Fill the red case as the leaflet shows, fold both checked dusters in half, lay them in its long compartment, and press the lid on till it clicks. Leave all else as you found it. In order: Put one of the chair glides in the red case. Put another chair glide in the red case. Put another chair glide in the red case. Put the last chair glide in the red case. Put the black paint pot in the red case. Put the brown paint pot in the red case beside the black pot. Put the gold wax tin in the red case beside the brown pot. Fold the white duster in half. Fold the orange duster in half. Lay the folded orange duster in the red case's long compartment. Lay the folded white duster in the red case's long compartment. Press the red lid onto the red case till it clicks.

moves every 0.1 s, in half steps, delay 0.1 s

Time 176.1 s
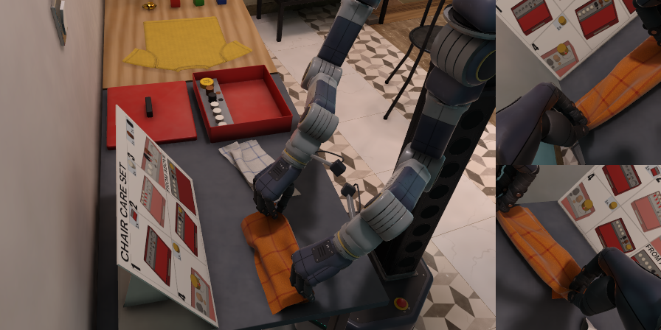C543 R523702425500600500418500443000t515533624i520546624m505546624r488547622l473549609e557667518 L538703380500600500599500516000t515465625i520452625m505452625r487453622l472451610e607674442

R544532516 L546532516
R532524513 L532524511
R519516508 L517512508
hold
L502504502
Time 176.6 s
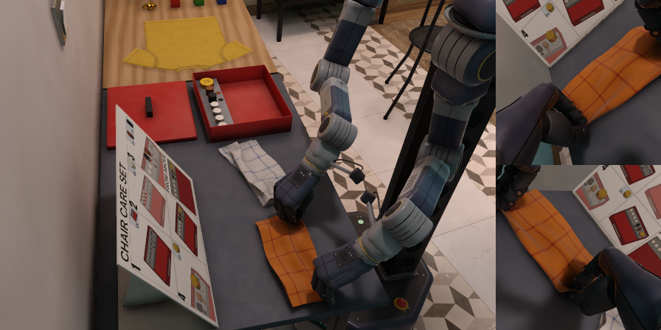C543 R532709428500600500418500443000t515533624i520547624m505546624r488547622l473549609e561670521 L547709383500600500599500516000t515465625i520452625m505452625r487453622l472451610e615673446

hold
R497496503 L500500502
R480472498 L482476496
R461448490 L461450490
R454436486e463478474 L452436486
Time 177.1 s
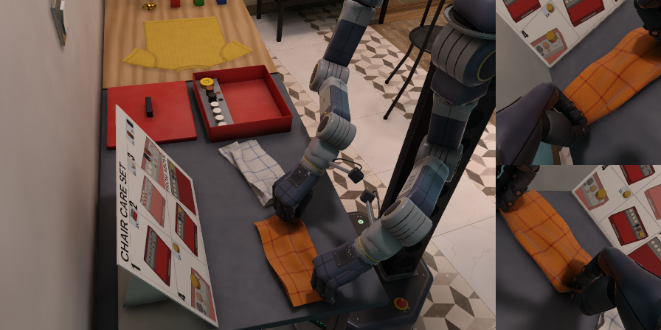C543 R529705427500600500418500443000t515533624i520547624m505546624r488547622l473549609e558668519 L544705382500600500599500516000t515465625i520452625m505452625r487453622l472451610e609674443

R452434486 L452434486
R452434488 L452436486
R453436488 L452436486
R452438486 L452438486
R450438485 L450438485
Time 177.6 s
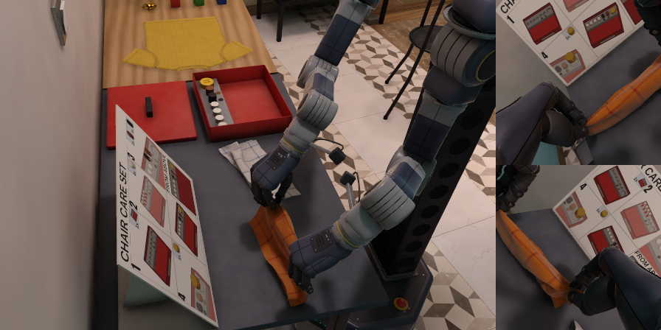C543 R516688423500600500418500442000t515533624i520547624m505546624r488547622l473549609e548661511 L530688378500600501599500516000t515465625i520452625m505452625r487453622l472451610e590674433

R450438487 L450438485
R452440488 L452438486
R457446489 L460446487
R467456491 L467456491
R482474496 L482474496
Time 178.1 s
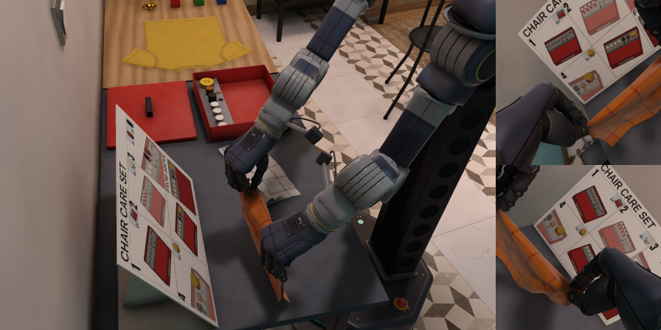C543 R502672418500600500418500443000t515533624i520547624m505546624r488547622l473549609e540651504 L517673373501600501599499516000t515465625i520452625m505452625r487453622l472451610e573668425

hold
L502498502
hold
hold
hold
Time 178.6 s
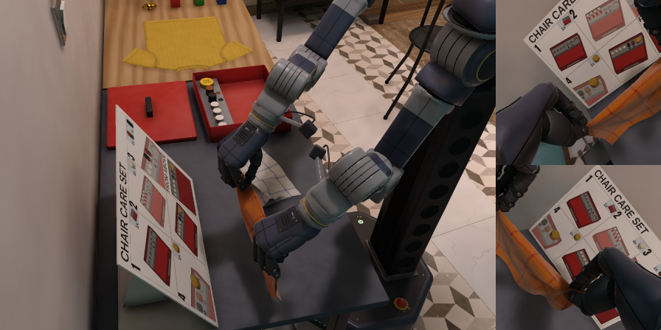C543 R501670418500600500418500443000t515533624i520547624m505546624r488547622l473549609e540651503 L515671373500600501599500516000t515465625i520452625m505452625r487453622l472451610e572667424

hold
hold
hold
hold
R515528507 L515528507
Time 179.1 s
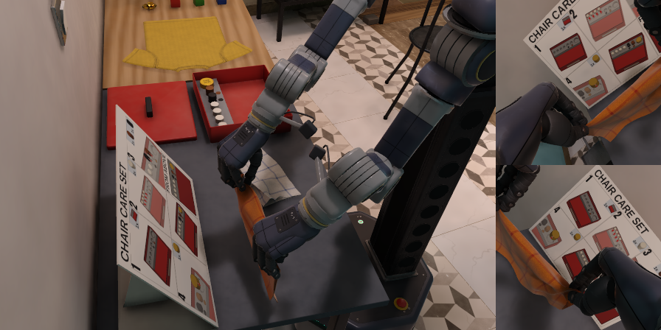C543 R501670418500600500418500443000t515533624i520547624m505546624r488547622l473549609e540651503 L515671373500600501599500516000t515465625i520452625m505452625r487453622l472451610e572667424

R530556513 L532556511
R546560516 L546558516
R557550520 L555550518
R561548521 L561548521
R559548521 L561548521
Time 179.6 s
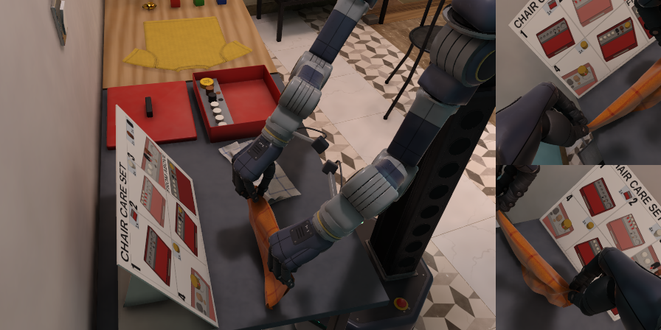C543 R512684421500600500418500443000t515533624i520547624m505546624r488547622l473549609e548661511 L526684376500600500599500516000t515465625i520452625m505452625r487453622l472451610e589673433

R557550520 L559550519
R557552520 L557550518
R557552520 L557550520
R555552520 L555552520
R551550519 L552550517
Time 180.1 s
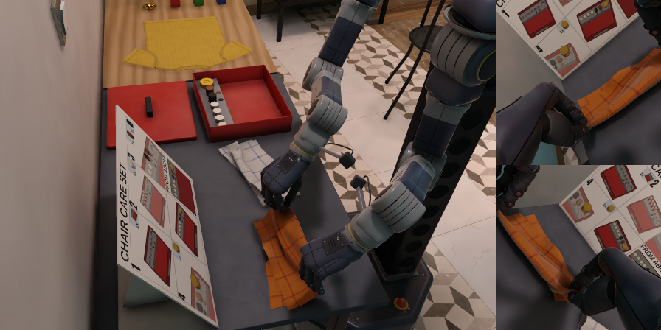C543 R527698426500600500418500443000t515533624i520547624m505546624r488547622l473549609e558668519 L542699381500600500599500516000t515465625i520452625m505452625r487453622l472451610e609674443

R548546516 L548546516
R540538513 L540538515
R528528510 L528526510
R515516507 L515512505
L505504503
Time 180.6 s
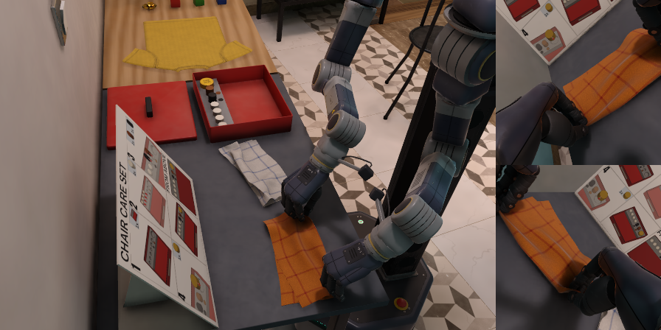C543 R538709429500600500418500443000t515533624i520547624m505546624r488547622l473549609e563670523 L552709384500600500599500516000t515466625i520452625m505452625r487453622l472451610e619672448

hold
hold
L502498502500500500500
hold
R501500504
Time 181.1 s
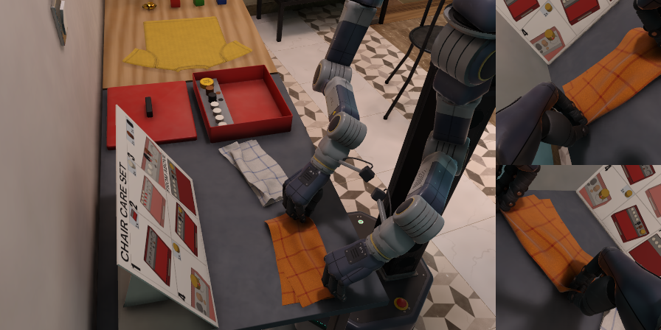C543 R538709429500600500418500443000t515533624i520547624m505546624r488547622l473549609e563671523 L552709384500600500599500516000t515465625i520452625m505452625r487453622l472451610e619672448

hold
L502498502
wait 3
Lt503470488i500513494m500506497r500499500
Lt502484494i501501499m499495500r499491501l498492502
Lt501509499i502479502m499478502r498473502l497474502
Lt501525499i502469501m500467501r499465501l500466500
Lt500531500i501465500m500474500r500477499l502473498
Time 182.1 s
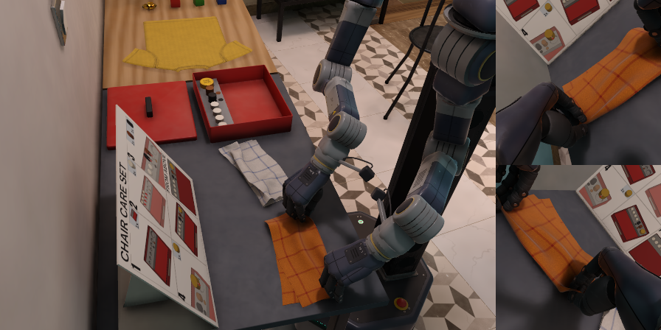C543 R538709429500600500418500443000t515533624i520547624m505546624r488547622l473549609e563671523 L552709384500600500599500516022t516471624i521435627m504433627r486430624l469429612e619672448

Lt499520500i501480499m500485499r502491498
Li501492499m500493499r502494498l502494498
Lt500501500l501497499
hold
hold
